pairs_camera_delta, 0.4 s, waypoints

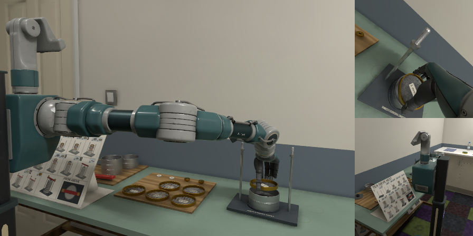R 305 232 895, -1 99 11, 47 -9 88, 91, tips 14 -10 124, 21 95 127, 3 96 125, -13 94 122, -28 94 108. Base. Camera 416, 2 -100 -10

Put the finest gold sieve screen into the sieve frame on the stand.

position x=+1 y=+0 z=+3 rotation rx=+0.0 ry=+0.0 rz=-0.2 grip=-15 thumb thumb_x=+0 thumb_y=+33 thumb_z=+4 index index_x=-1 index_y=-11 index_z=+1 middle middle_x=+0 middle_y=-11 middle_z=+0 ring ring_x=+1 ring_y=-2 ring_z=+0 little little_x=+0 little_y=+0 little_z=+0
